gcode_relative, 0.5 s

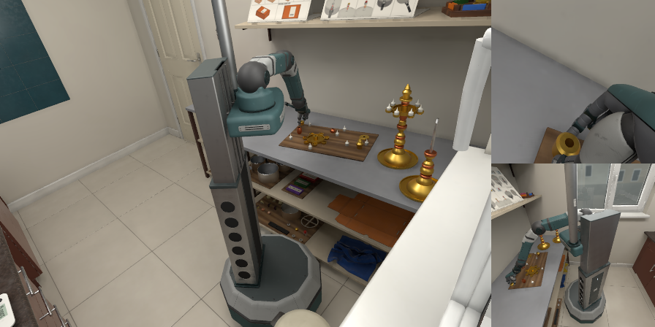R 207 676 39, -24 19 -95, 60 80 0, 13, tips 15 28 124, 15 66 125, 6 44 64. Base. Camera 244 -1036 865, -21 82 -53, 98 15 -15

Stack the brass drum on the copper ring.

G91 G1 X32.4 Y-47.0 Z63.8 A-0.2 B0.1 C-3.9 S0.0
